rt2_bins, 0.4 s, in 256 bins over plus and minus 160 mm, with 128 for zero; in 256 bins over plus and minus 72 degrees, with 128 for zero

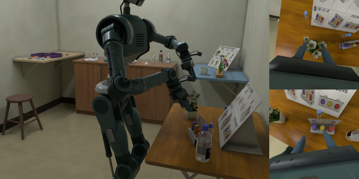R 400 -95 176, 42 33 -85, 63 -78 0, 60. L 400 227 264, 42 0 -91, -2 -100 0, 50. Base. Camera 542 -1323 576, -32 92 -25, 94 33 2

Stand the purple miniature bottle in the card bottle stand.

0 112 116 159 128 128 128 117 128 128 128 128 128 128 138 128 128 128
